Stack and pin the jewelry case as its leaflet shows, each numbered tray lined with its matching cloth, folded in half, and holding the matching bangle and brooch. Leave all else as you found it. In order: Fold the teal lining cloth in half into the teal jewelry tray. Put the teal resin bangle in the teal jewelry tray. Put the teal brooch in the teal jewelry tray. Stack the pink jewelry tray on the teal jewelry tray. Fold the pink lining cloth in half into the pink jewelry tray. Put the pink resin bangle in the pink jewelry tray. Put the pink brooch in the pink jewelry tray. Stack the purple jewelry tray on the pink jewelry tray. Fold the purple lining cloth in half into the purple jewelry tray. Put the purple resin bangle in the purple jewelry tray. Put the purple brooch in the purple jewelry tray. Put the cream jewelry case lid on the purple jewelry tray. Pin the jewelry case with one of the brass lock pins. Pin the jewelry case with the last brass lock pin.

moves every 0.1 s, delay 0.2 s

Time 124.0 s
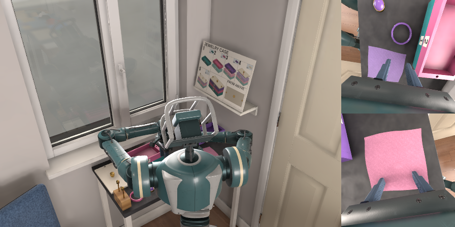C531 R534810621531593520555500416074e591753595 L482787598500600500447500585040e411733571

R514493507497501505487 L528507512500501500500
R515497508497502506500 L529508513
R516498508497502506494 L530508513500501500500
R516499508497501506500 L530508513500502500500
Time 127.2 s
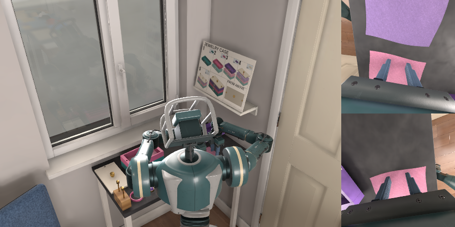C531 R558809634499600500548500412040e614752583 L531808618500600500452500588040e465744583

hold
hold
R500500500 L500501500
R500502500 L500502500
R500504500 L500503500
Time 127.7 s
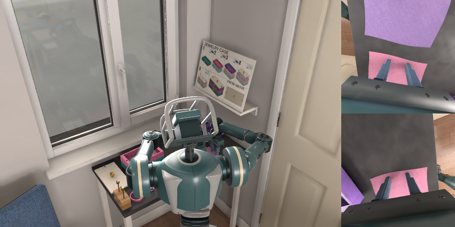C531 R558809635500600500548500412040e613752584 L531809618500600500452500587040e465745583

R500505500 L500504500
R500504500 L500504500
R500505500 L500505500
hold
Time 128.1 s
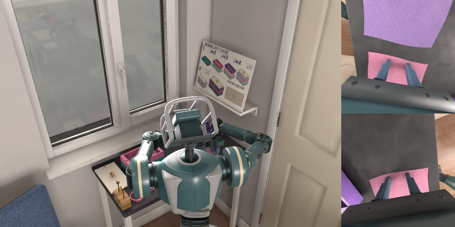C531 R558811635500600500548500412040e613753583 L531810618500600500452500587040e465745583

hold
L500504500
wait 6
L500505500
hold
hold
L500504500
hold
hold
R500504500
R500504500500500500493 L500504500500500500493
hold
hold
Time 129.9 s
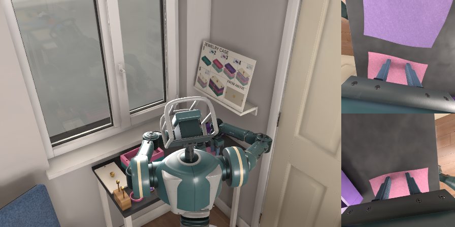C531 R558811635500600500548500412037e613753584 L531810618500600499452501588036e465746583

hold
R500504500500499501492 L499504501500500501492
hold
R500505501500500500500
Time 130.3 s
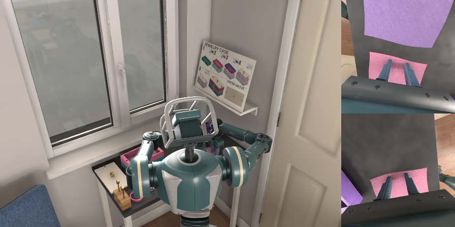C531 R558811635500600500548500412027e613753583 L531810618500600500452500588027e465746583

hold
R500504501500500500492 L499504501500500500492
hold
hold
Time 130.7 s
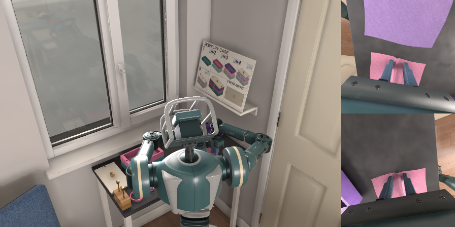C531 R558811635500600500548500412020e613753584 L531810618500600499452501588020e465746583

hold
R500505500500500500492 L499504501500500500492
hold
hold
R500504501
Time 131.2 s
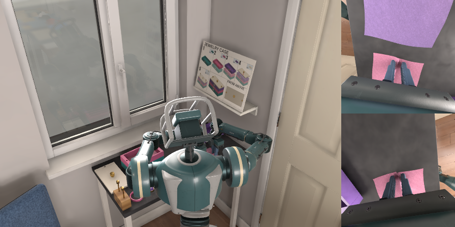C531 R558811635501600500548500412013e613753583 L531810618500600499452501588013e465746583

R500504501500500501493 L499505501500500500493
R500504501500500501493 L499505501500500500493
R500505501 L499504502
hold
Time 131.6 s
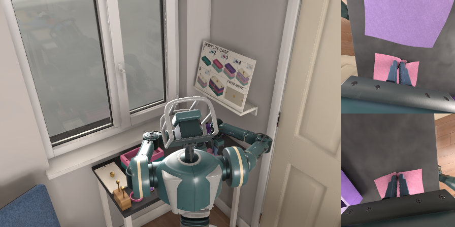C531 R558811635500600500548500412006e613753583 L531810618501600500452501588007e465746583

R500504501
hold
R500504501500500500490 L499505501
hold
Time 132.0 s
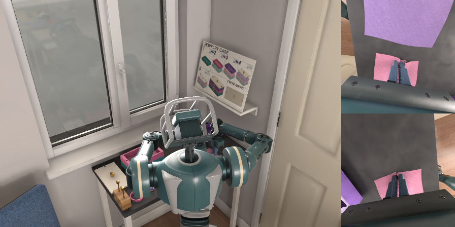C531 R558811635500600500548500412006e613753583 L531810618501600500452501588004e465746583

L499504501
hold
R500505501
hold
R500504501
hold
L499505501
hold
R500505501 L499504501
hold
hold
hold
R500504501 L499505501
hold
hold
L499504501
R500505501
hold
hold
R500504501
L499505501
hold
hold
R500505501 L499504501
hold
hold
hold
R500504501 L499505501
hold
hold
L499504501
R500505501
hold
hold
R500504501
L499505501
hold
R500505501
L499504501
hold
hold
R500504501 L499505501
hold
L499504501
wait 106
L500501501
hold
L500501501500500500495
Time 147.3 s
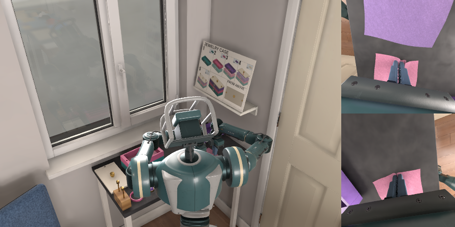C531 R558811635500600500548500412002e613753583 L531810618501600500452501588004e465746583

hold
hold
hold
hold
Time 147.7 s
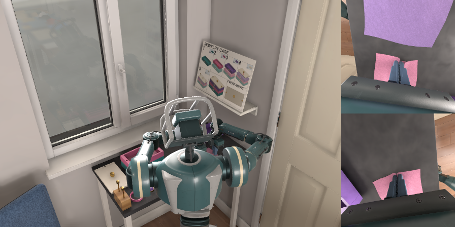C531 R558811635500600500548500412002e613753583 L531810618500600500452501588002e465746583

hold
L500501500500500500510
L500501500500500500505
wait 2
L500501501500500500495
hold
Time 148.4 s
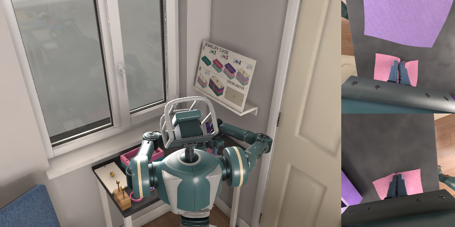C531 R558811635500600500548500412002e613753583 L531810618501600500452500588004e465746583

hold
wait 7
R500502501 L499501500
R500497501 L499497500500500501500
R500491501 L499491501
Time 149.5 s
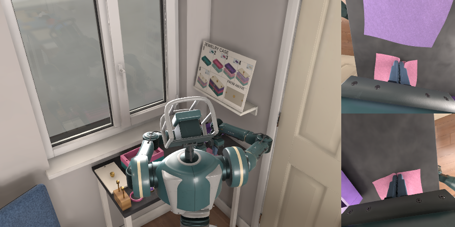C531 R558811635500600500548500412002e613753583 L531810618501600500452500588002e465746583

R500485501 L500486500
R500484500 L500485500
R500484500 L500486500
R500484500 L500485500
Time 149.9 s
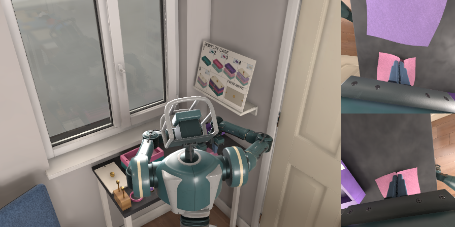C531 R558805635500600500548500412002e614751584 L531805618500600500452500588002e464743584

R499484499 L499485500
R498485499 L498486499
R496486499 L496486498
R494486498 L494486497
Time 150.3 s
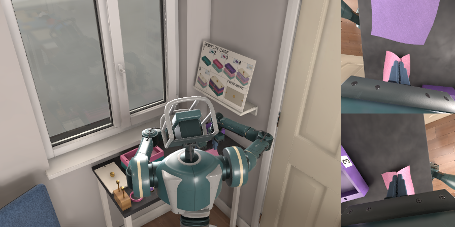C531 R558798635500600500548500412002e614748584 L531799618500600500452500588002e464740584

R493486496 L493487497
R492487496 L493487497
R492487497 L493486497
R493487497 L492486497e490489500
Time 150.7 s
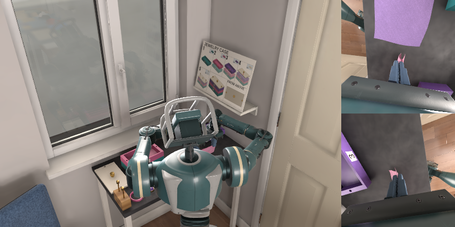C531 R554792633500600500548500412002e612746585 L528792617500600500452500588002e460737584

R493487497 L492488496
R494489497 L493489497
R496493498 L496493498
R498496499 L498496499
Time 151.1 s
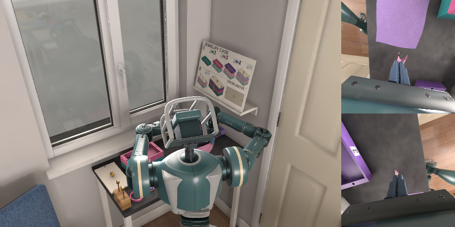C531 R551787632500600500548500412002e611744587 L525787615500600500452500588002e456734584

hold
hold
hold
hold
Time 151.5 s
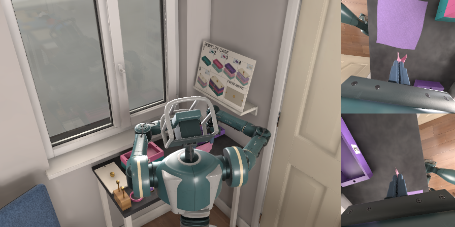C531 R551786632500600500548500412002e610744587 L524786615500600500452500588002e455733584

hold
hold
hold
hold
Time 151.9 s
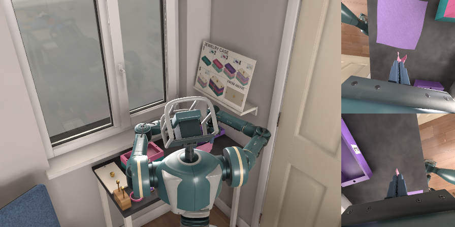C531 R551786632500600500548500412002e610744587 L524786615500600500452500588002e455733584

hold
hold
hold
hold
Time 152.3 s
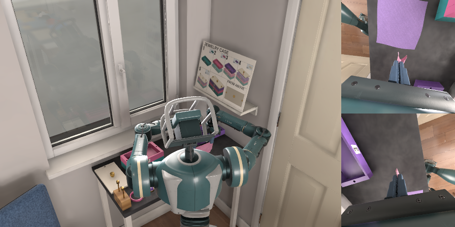C531 R551786632500600500548500412002e610744587 L524786615500600500452500588002e455733584

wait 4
R499500499 L499500500
R496499497 L496499498
R491497492 L489497494500501500500
R485496488500501500500 L483495491500502500500
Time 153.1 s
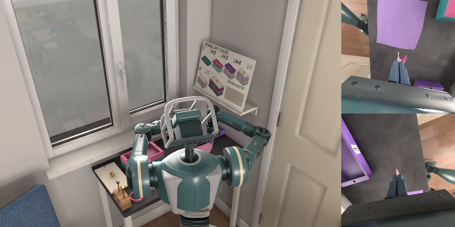C531 R551786631500600500548500412002e610744587 L524786615500600500452500588002e455733584

R481495484500502500500 L478495489500502500500
R479494483500503500500 L476495489499503500500
R478494483500504500500 L476494489499504500500
R478495484499504500500 L476495490500504500500
